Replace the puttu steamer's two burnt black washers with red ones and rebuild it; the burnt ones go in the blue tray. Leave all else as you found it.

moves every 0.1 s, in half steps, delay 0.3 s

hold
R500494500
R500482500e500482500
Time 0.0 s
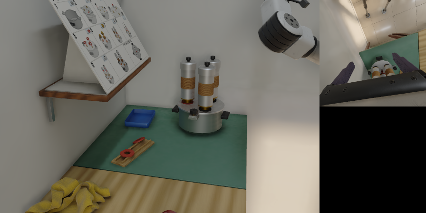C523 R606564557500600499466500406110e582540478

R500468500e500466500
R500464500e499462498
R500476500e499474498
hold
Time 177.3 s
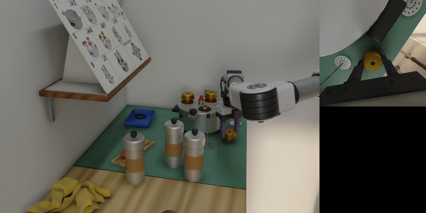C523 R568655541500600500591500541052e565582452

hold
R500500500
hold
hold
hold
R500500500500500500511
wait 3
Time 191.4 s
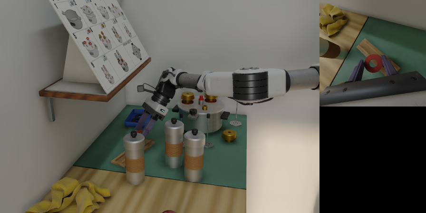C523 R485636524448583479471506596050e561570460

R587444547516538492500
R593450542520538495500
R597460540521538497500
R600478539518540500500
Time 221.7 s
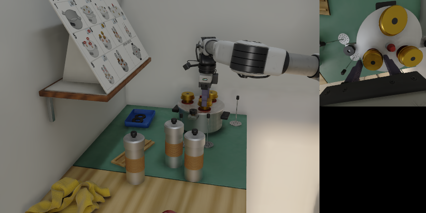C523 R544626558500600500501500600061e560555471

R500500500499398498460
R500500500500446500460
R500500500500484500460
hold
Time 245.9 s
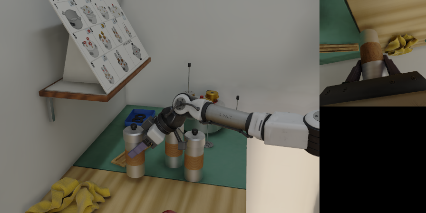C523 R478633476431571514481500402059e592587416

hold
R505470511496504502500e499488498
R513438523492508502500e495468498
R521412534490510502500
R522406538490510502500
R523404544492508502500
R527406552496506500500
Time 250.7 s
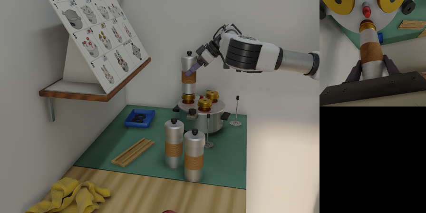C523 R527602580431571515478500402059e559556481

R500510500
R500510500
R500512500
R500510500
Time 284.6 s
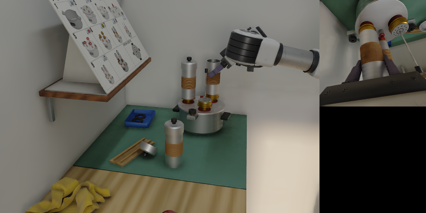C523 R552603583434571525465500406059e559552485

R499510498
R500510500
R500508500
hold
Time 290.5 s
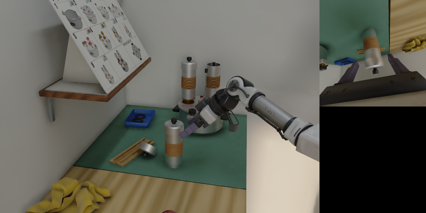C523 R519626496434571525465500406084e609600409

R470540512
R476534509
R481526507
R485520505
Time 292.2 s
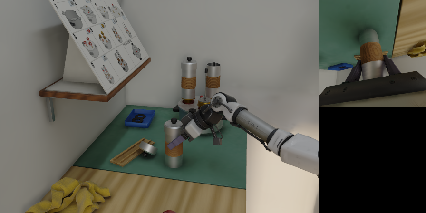C523 R509639500434571524465500406059e604607415

R500472500
R501484502
R500494500
hold
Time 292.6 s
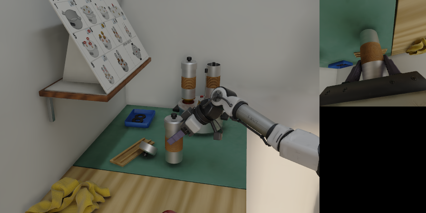C523 R509633500434571524465500406059e602603414

hold
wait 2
R506466508500504500500e493486499
R510428517499510498500e482460495
R516390524499514498500e471434496
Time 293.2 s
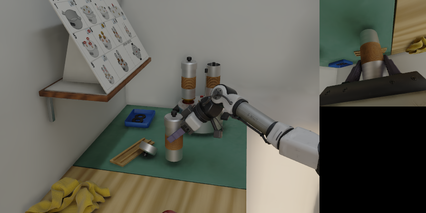C523 R509633500434571524465500406059e602603414

R516372528499516498500e466420498
R519362531499518498500e466416503
R520360533498520496500e466414507
R519360531499520498500e468416513
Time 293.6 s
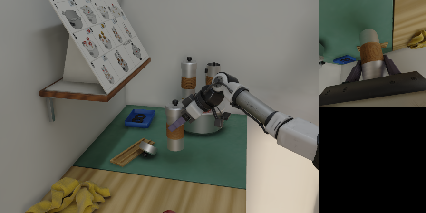C523 R511617503436572528459500409059e597592414

R518360533499520498500e468420517
R522366543500520500500
R531374556500524500500
R546396578500528500500
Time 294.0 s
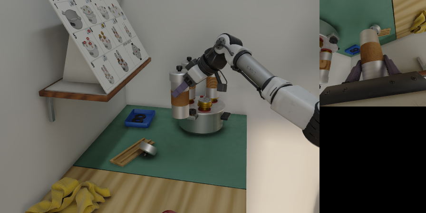C523 R515586510443574537446500416059e591575416

R558420599500530500500
R566454617503530501500
R570476624504530503500
R573492627504530503500
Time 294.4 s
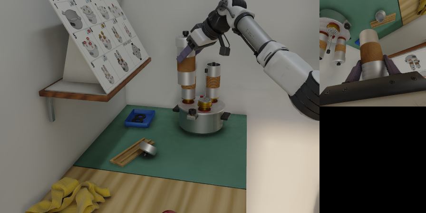C523 R522566522450574545433500426059e583561424

R571504621504528503500
R558536599505524502500
R538568566505518502500e476542529
R517592532e489560505
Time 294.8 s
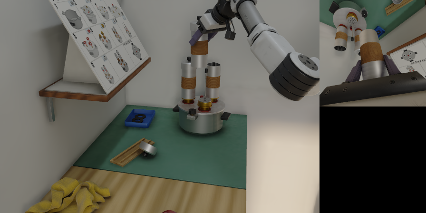C523 R538561550460572557418500443059e573557437

R505604511e498566492
R500608500e506564484
R501604497
R500590496
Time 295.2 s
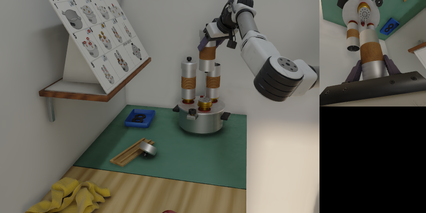C523 R543575560465571561414500450059e570567439

R499572498
R500540500
R500514500
R501500497
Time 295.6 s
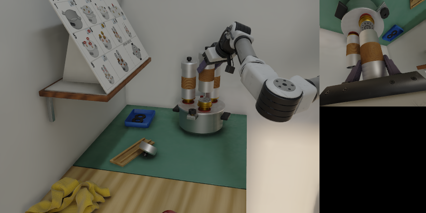C523 R543597560465571561413500450059e572577437

hold
hold
R500500500
R498504501
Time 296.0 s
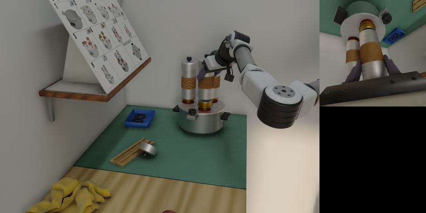C523 R543599559465571561414500450059e572578436

R498510501
R498510501
R500510500
R500510500
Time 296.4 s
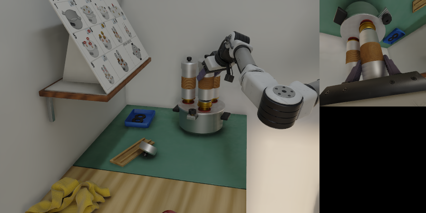C523 R543600560465571561414500450059e572579436

R500510500
R500510500
R500510500
R502510499
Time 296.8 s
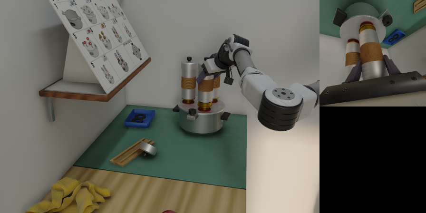C523 R543603560465571561414500450059e573580436

R499510498
R499510498e503514496
R500510500
R500510500
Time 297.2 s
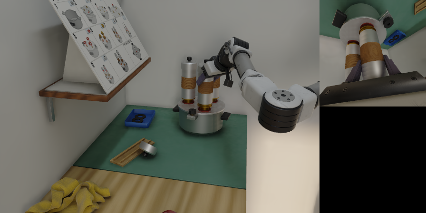C523 R543605560465571561414500450059e573582436

R500508500
hold
hold
R500502500500500500522
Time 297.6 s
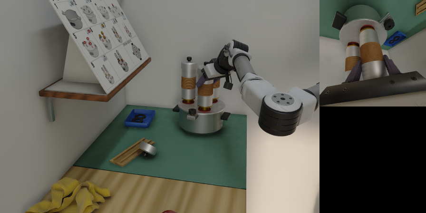C523 R543607560465571561414500450059e573584436

hold
hold
R500502500
hold
hold
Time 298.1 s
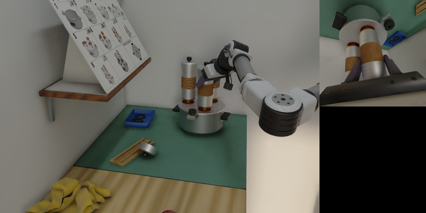C523 R543607560465571561414500450081e573584436

R505488491
R513466476
R521444461
R526434452499498498500
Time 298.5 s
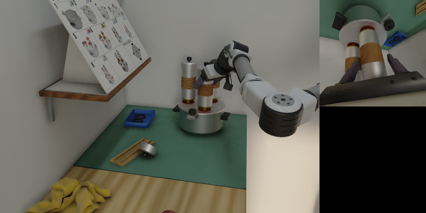C523 R543607559465571561414500450081e574584436

R517438437505492487500
R498450412515480471500e556514440
R483468391521472455505
R477486376523466447500
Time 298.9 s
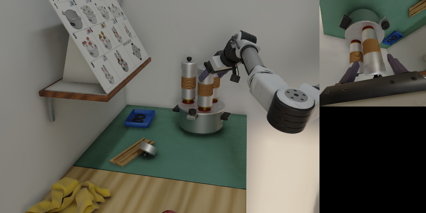C523 R547595550465571561415503448081e579577428

R475496372524464442500
R476500370521464441500
R470500372520462440500
R460500379519462438500
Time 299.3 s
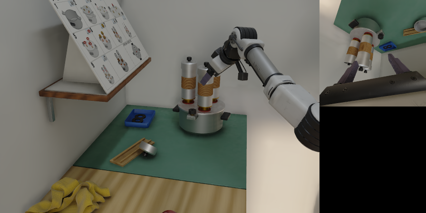C523 R543590523477571566439543433086e594586414

R440500402517460434500
R414500435516460431500
R393508471514462431500
R379518498511464435500
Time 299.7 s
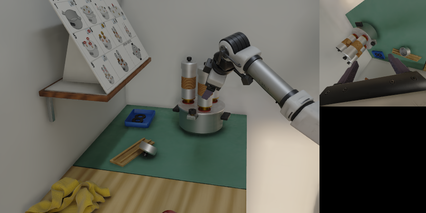C523 R536590502488570571477567430086e604590409

R385542510508466438500
R400572514506468442500
R417600513504472447500
R430614511502474453500
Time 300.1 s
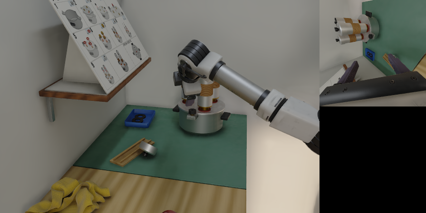C523 R514594499501566575528572436086e590585418

R438620509501476455500
R440622509499476456500
R444618509500478458500
R449606509498482463500
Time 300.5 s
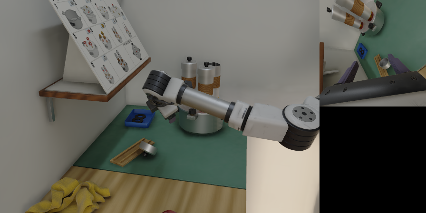C523 R500615501510562578562557446086e579590430

R454596506497484466500
R461578505498486472500
R469564506499488479500
R483538506498494487500
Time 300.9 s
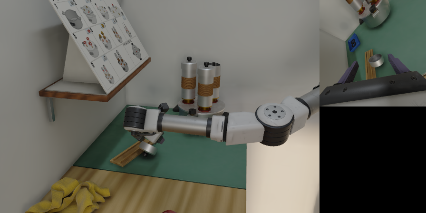C523 R489636502517558579581537455086e569594447

hold
R498504501
hold
hold
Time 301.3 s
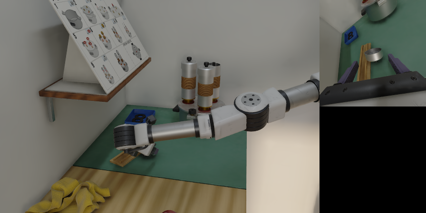C523 R486644503519557580587528460086e563593464

R505512515
R513522532501498497500
R517530541
R513528541
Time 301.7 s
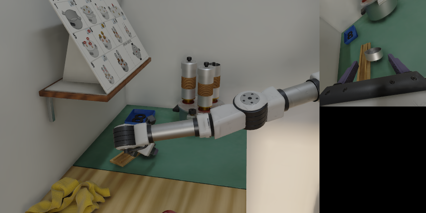C523 R486645504519557580587528459086e563593463

R510524535
R507520530
R506516522
R504512518
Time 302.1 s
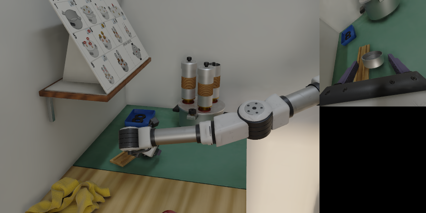C523 R489651512519557580588527460086e566599460

R502508510
hold
hold
R500500500500500500460
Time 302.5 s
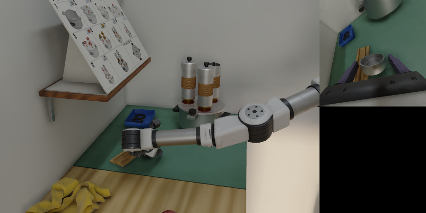C523 R490653516519556580588527460086e566601460

R500500500500500500460
R500500500500500500460
hold
R500500500500500500460
R500500500500500500490
R500498500500500500490
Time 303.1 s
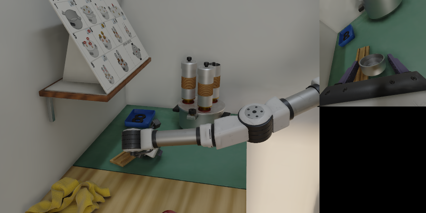C523 R489653515519556580588527460069e566601460

R500488500500500500490
R500476500
R500468500
R500470500
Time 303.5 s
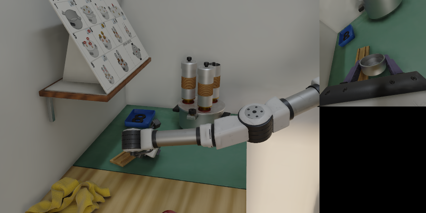C523 R489653515519556580588527460066e566601460

R500480500
R500492500
hold
hold
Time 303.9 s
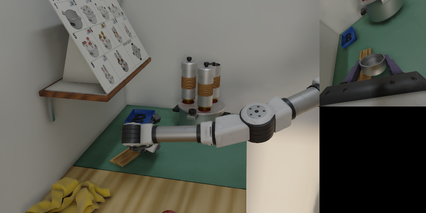C523 R489647516519557580588527460066e567599457

hold
R508470498500500509500
R518438496498500519500e530486419
R529412495495500531500
R537404504493502537500
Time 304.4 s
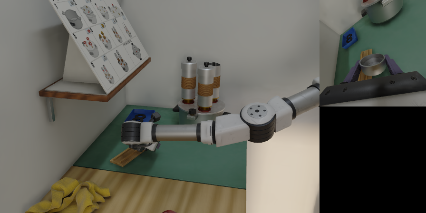C523 R489647516519557580588528460066e567599455

R543402515492502544500
R545400521492502548500
R546400522491502551500
R545400525488504550500
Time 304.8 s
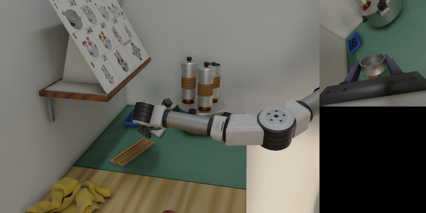C523 R495629516505563578579545458066e577594435

R546402527486504551500
R547406529485504552500
R549416532483504552500
R548428537481504553500
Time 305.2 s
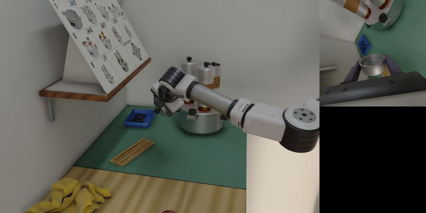C523 R504609521483567572559566453066e584585423

R548440541479502554500
R550450545479502554500
R551458547477502553500
R549462548477502553500
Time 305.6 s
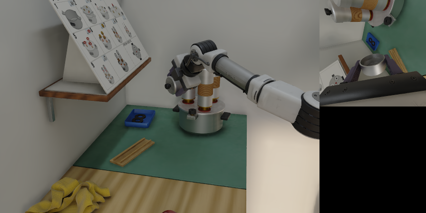C523 R513593527460565564530576442066e588571418

R550464549474502552500
R550464549474500552500
R550464549471498551500
R548464550471498551500
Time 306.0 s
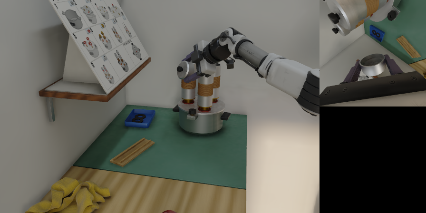C523 R523584537438555555501571430066e587560420

R549468556471496551500
R550472563470494549500
R551478575470494548500
R548484583470492545500
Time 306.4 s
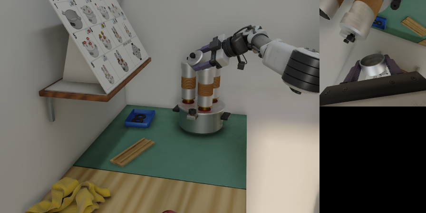C523 R533577547420540545479552417066e578548433

R545492589472492544500e458452682
R541498591474490539500e471470682
R538510584478492533500e487490668
R534524572482492526500
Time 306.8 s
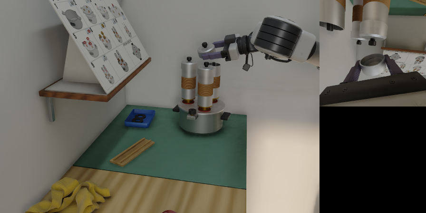C523 R543573563408519535470525408066e568535465

R525538552487494519500
R514548535492496511500
R507552519
R505550511498500501500
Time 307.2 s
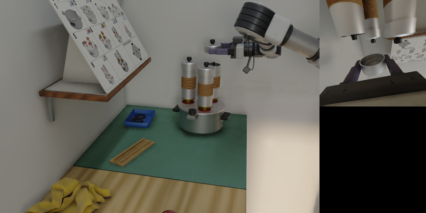C523 R551576579404503527473504404066e566535495

R503532505
R501514502
hold
hold
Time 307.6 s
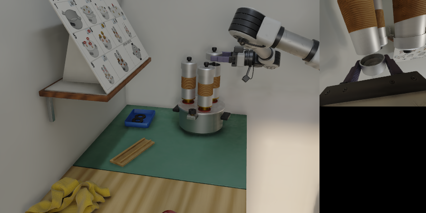C523 R552586583404500526474500404066e565541503

hold
R500502500
R500506500
R500510500
R500510500
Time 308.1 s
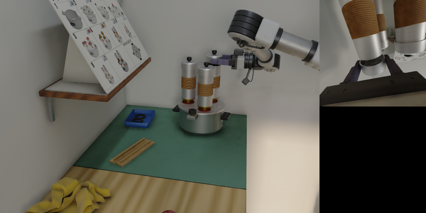C523 R552587583404500527473500404066e565541503

R500512500e505492511
R500512500e509484514
R500510500e508488512
R500510500
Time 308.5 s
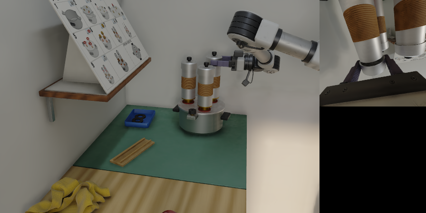C523 R552588583404500526474500404066e565541504

R500512500
R500512500
R500512500
R500510500
